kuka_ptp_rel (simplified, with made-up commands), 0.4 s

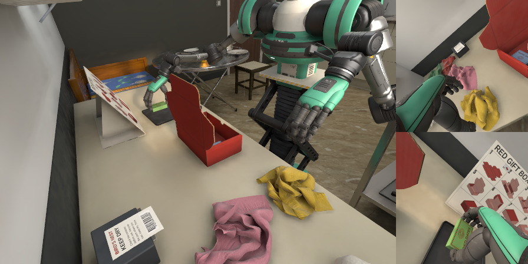R joints 26 49 -21 101 38 -68 25, 546 -323 890, 0 0 -100, 100 -3 0, 71, tips 16 10 124, 21 95 125, 4 96 125, -13 94 121, -28 92 108. L joints 1 33 21 137 41 -99 10, 392 320 993, 0 -1 -100, -100 5 -1, 78, tips 15 0 124, 21 -93 125, 4 -93 125, -13 -94 121, -27 -95 107. Torso joints 287. Base. Camera 857 562 1298, -42 -73 -54, -84 54 -8

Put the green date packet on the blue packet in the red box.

R: PTP_REL {A1 1.00, A2 -1.39, A3 -1.80, A4 6.25, A5 -1.30, A6 -8.13, A7 4.95}
R: GRIP(55.9)
L: PTP_REL {A1 -0.15, A2 -0.07, A3 0.24, A4 -0.03, A5 0.12, A6 0.07, A7 -0.17}
L: GRIP(77.7)
